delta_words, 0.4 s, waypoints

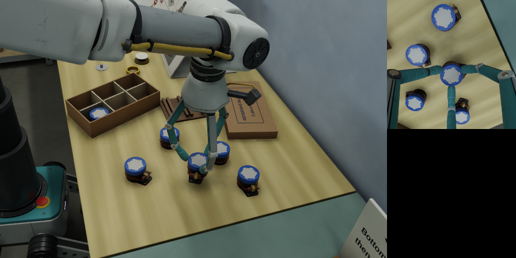R 46 563 559, 0 100 0, -67 0 -74, 38, tips 0 -25 199, 22 13 199, -22 13 199. Base. Camera 624, 4 66 75, 100 -6 0

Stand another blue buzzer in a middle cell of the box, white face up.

R left 50 up 37 away 54 cw 10 close 14t500512497i483490494m517490494 B500500500
